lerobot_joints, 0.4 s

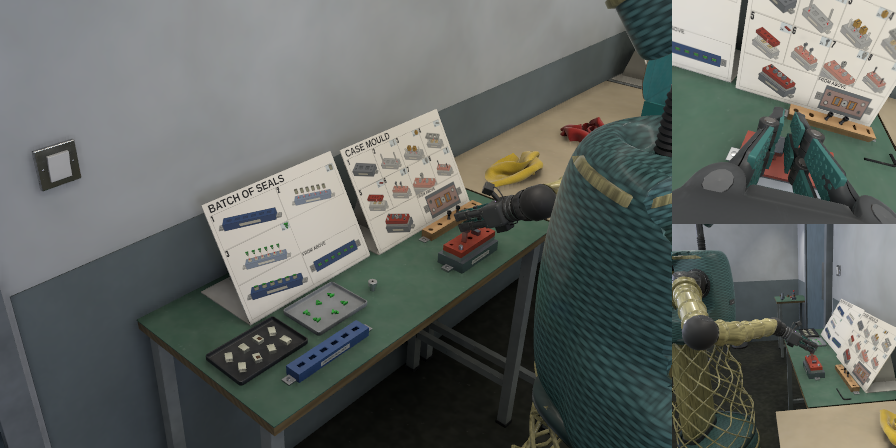R joints 73 55 81 132 9 60 82, 674 -99 123, 79 29 -54, 35 -94 0, 12. Torso joints 703. Base. Camera -655 904 1058, 78 -37 -50, -43 -90 0
{"j1.pos": 72.8, "j2.pos": 54.6, "j3.pos": 80.6, "j4.pos": 132.4, "j5.pos": 8.8, "j6.pos": 59.7, "j7.pos": 82.1, "grip.pos": 11, "t1.pos": 703.2, "forward.pos": 0.0, "left.pos": 0.0, "turn_left.pos": 0.0}

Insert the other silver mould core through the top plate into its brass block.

{"j1.pos": 71.9, "j2.pos": 54.4, "j3.pos": 80.1, "j4.pos": 131.8, "j5.pos": 7.2, "j6.pos": 59.3, "j7.pos": 82.8, "grip.pos": 0, "t1.pos": 703.5, "forward.pos": 0.0, "left.pos": 0.0, "turn_left.pos": 0.0}
